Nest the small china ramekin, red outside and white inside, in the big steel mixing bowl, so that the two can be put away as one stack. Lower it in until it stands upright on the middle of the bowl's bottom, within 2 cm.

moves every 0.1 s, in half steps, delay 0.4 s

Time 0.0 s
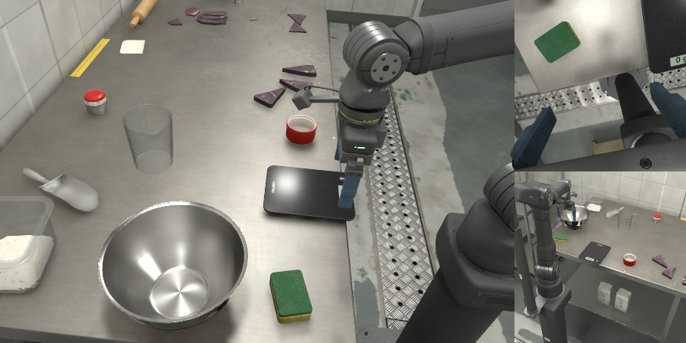C541 R543620381500600500509500600110

hold
R500502508
R499504518
R499508541
R500512566
R500516589
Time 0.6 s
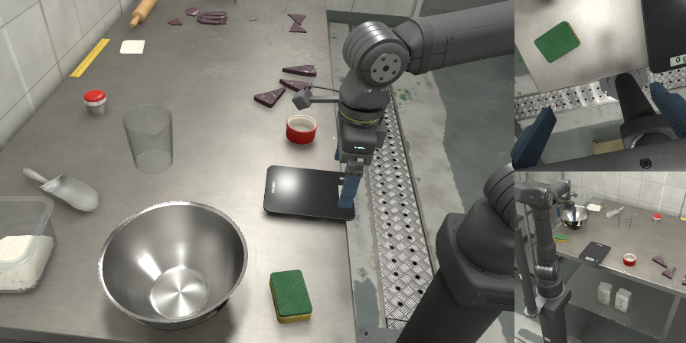C541 R543620382500600500509500600110

R498518603
R497520609
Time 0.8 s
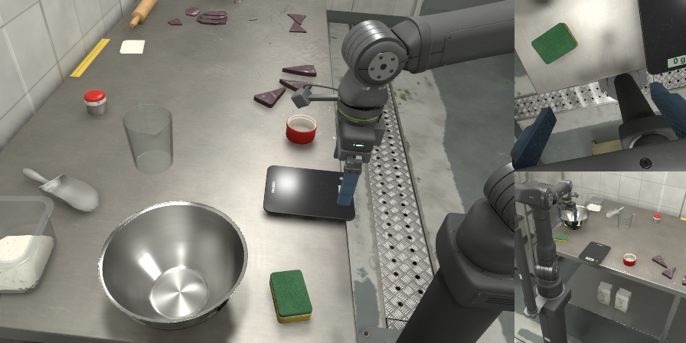C541 R543620384500600500509500600110

R499520610
R500522612
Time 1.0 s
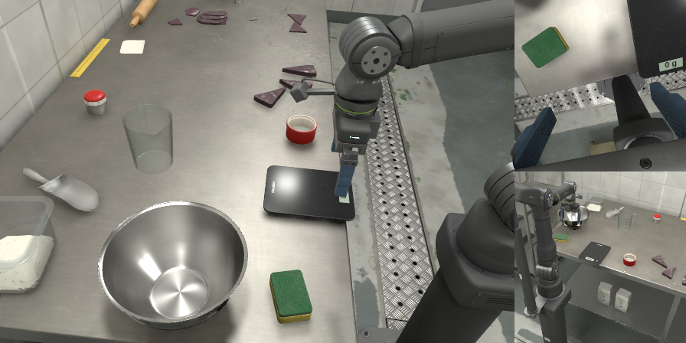C541 R543621390500600500509500600110

R499522608
R496522611
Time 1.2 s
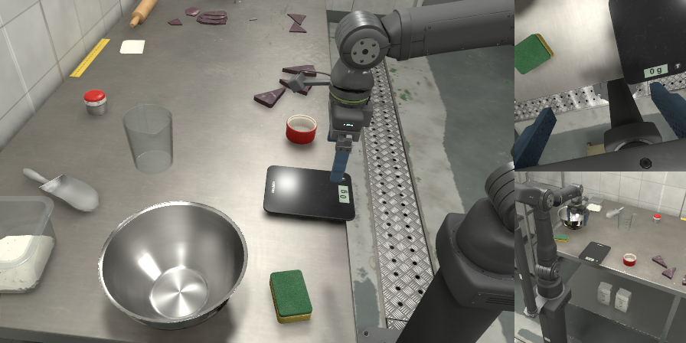C541 R543624403500600499509501600110

R499520610
R499520610
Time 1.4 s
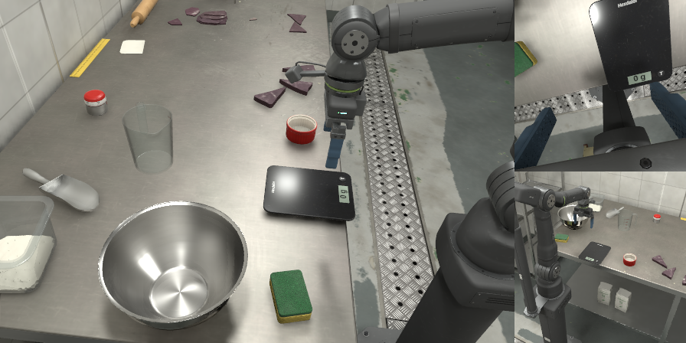C541 R543626415500600499510501600110

R497520607
R496520611
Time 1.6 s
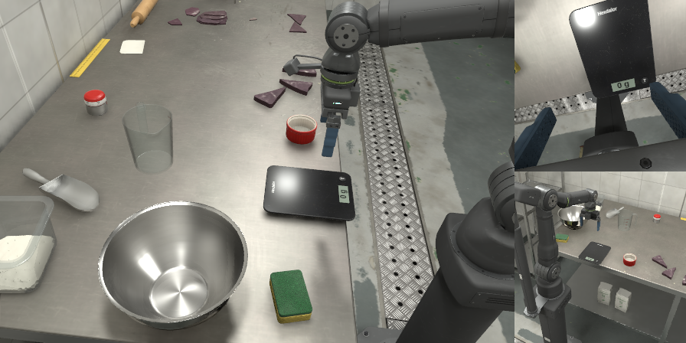C541 R543628426500600499509501600110

R499520610
R499522610
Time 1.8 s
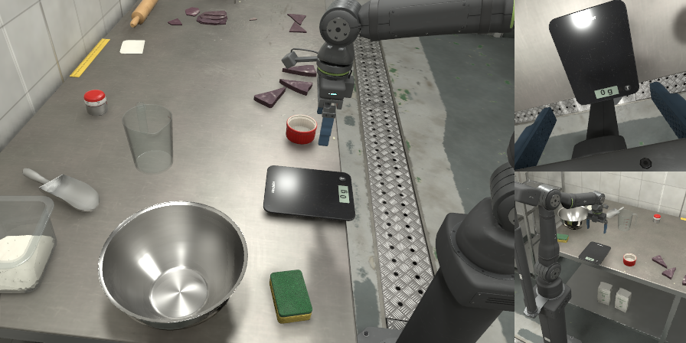C541 R543630438500600499510501600110

R497524609
R497530609
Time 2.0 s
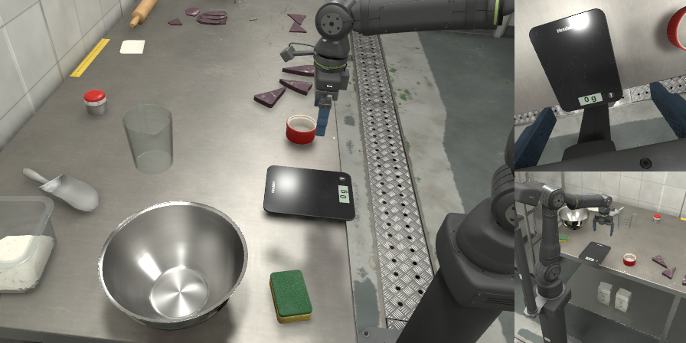C541 R543633449500600499509501600110

R498538605
R499552595
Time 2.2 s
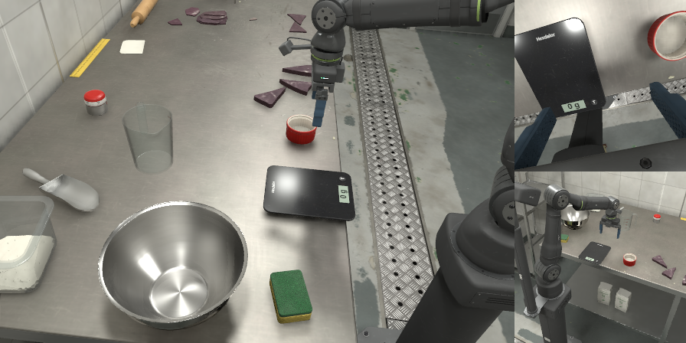C541 R543635461500600499509501600110

R497566584
R498574562
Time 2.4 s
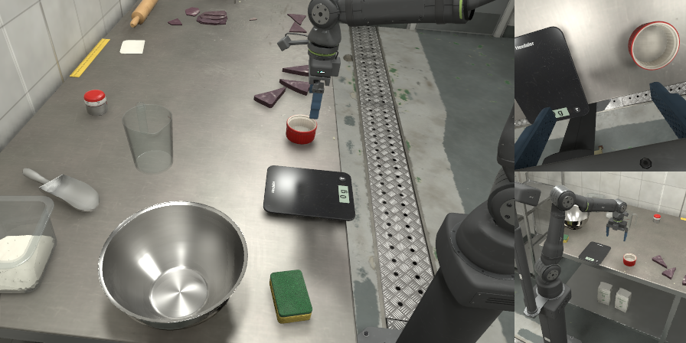C541 R542637472500600499509501600110

R499576535
R500562515
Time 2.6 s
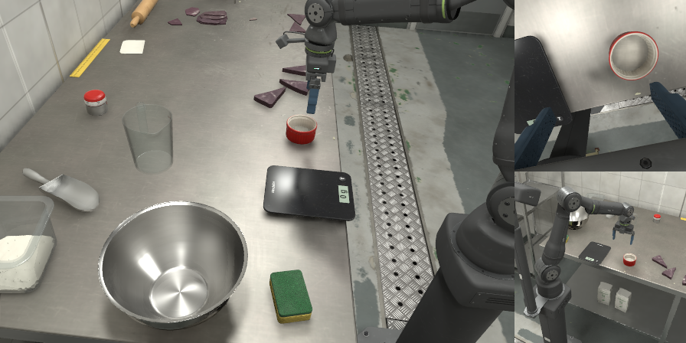C541 R542642483500600499509501600110

R501542504
R500520500
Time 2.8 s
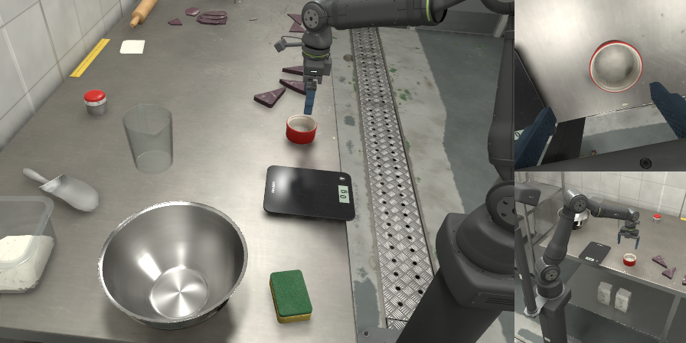C541 R542649491500600499509501600110

hold
hold
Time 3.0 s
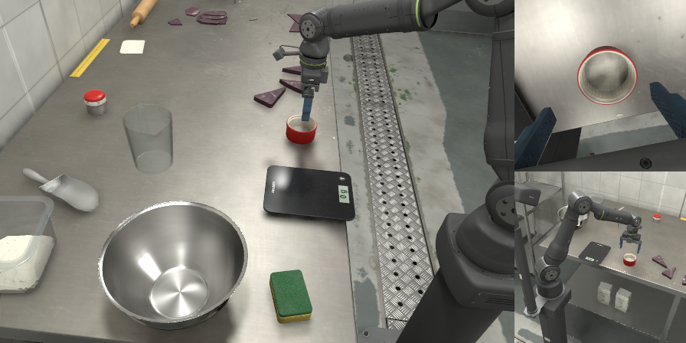C541 R542657494500600500509500600110

R500502500
R499512504
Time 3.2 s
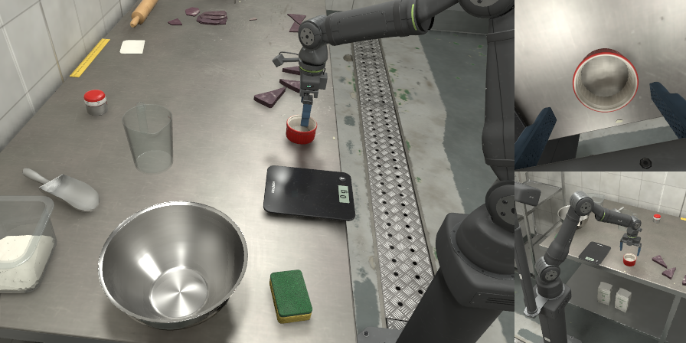C541 R542660495500600500510500600110

R498524508
R497540510
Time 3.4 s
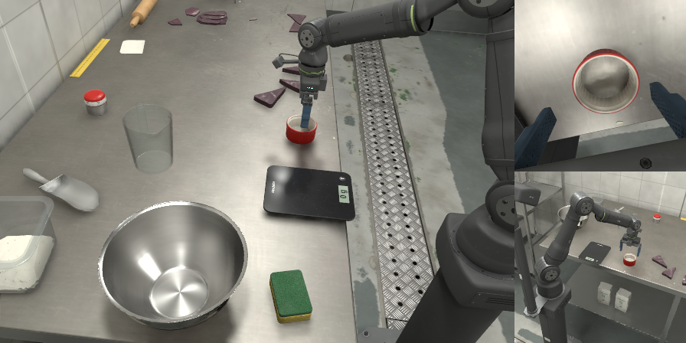C541 R542661495500600500510500600110

R497554510
R498556506
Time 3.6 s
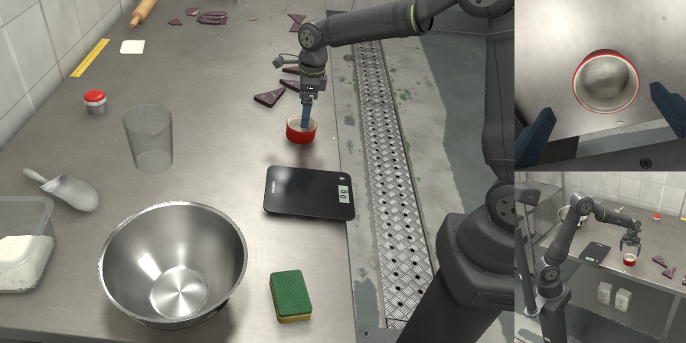C541 R542661495500600500509500600110

R499544502
R500530500
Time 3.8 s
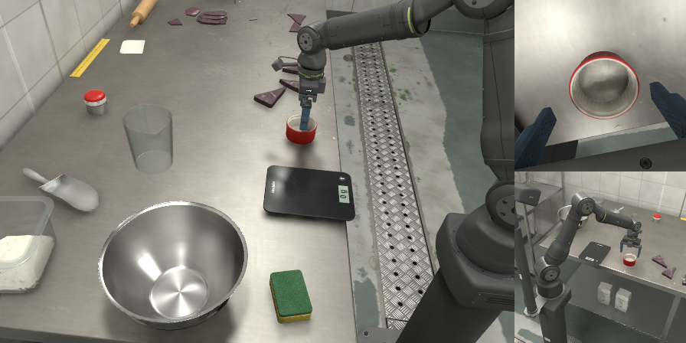C541 R542664496500600500509500600110

R499518502
R500508500
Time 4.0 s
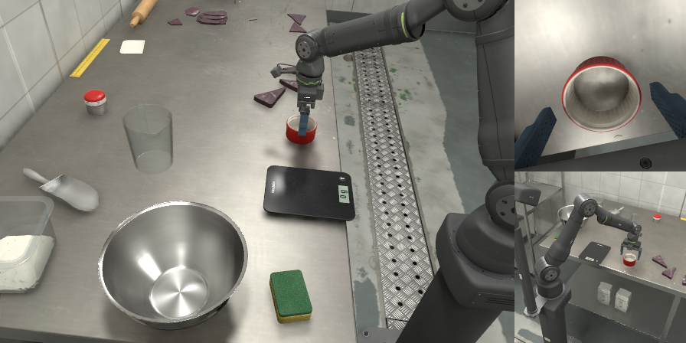C541 R542671497500600500509500600110

R500504500
hold
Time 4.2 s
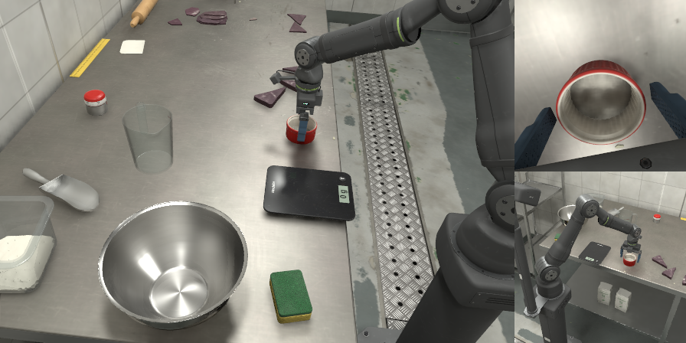C541 R542675497500600500509500600110

hold
R500500500500500500460
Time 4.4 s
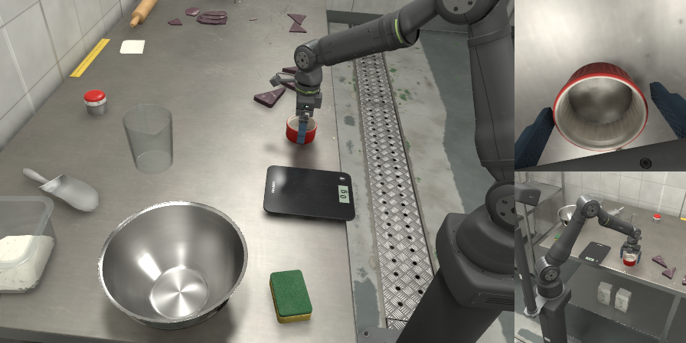C541 R542676497500600500509500600110

R500500500500500500460
R500500500500500500460
hold
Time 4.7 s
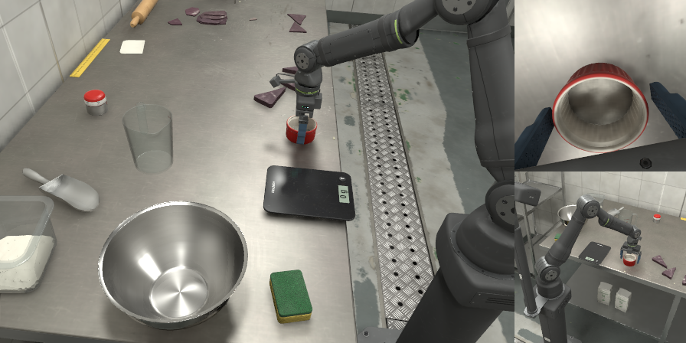C541 R542676497500600500510500600110

R500500500500500500460
R500500500500500500460
R500500500500500500490
R500500500500500500490
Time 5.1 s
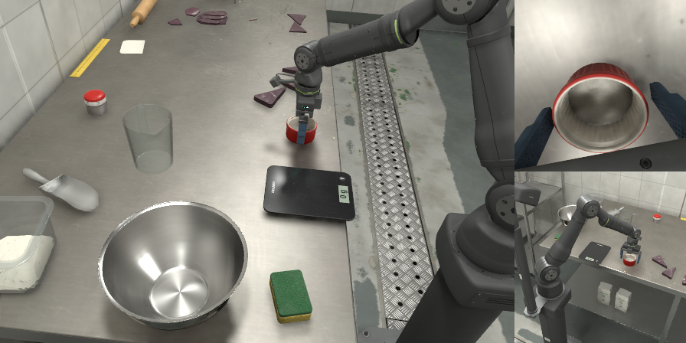C541 R542676497500600500509500600109

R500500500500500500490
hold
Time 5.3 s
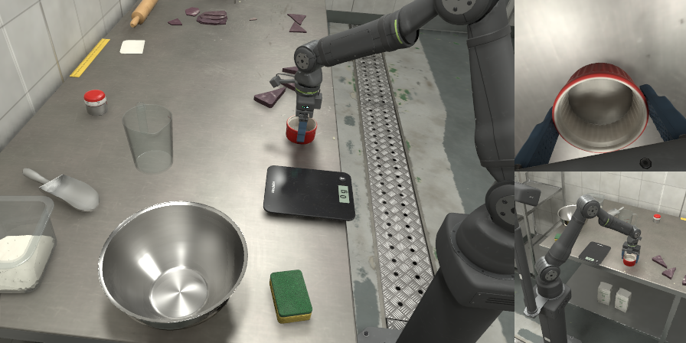C541 R542676497500600500510500600089

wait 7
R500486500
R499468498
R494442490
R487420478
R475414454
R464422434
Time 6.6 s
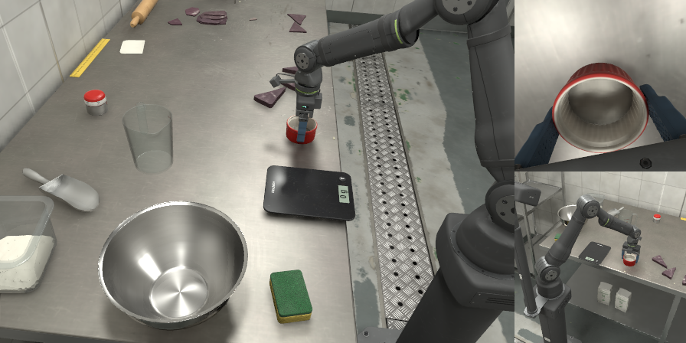C541 R542676497500600500510500600089

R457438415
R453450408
